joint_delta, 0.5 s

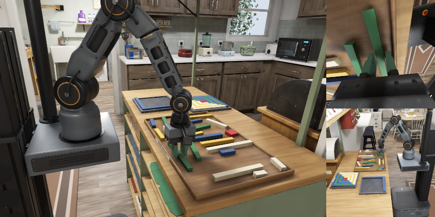R joints 28 25 127 0 27 -117, 389 -170 32, 0 -1 -100, -100 2 0, 26. Torso joints 512. Base. Camera 103 -757 435, 33 88 -35, 94 -35 2

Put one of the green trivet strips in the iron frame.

R500499500500501500474 B500500500
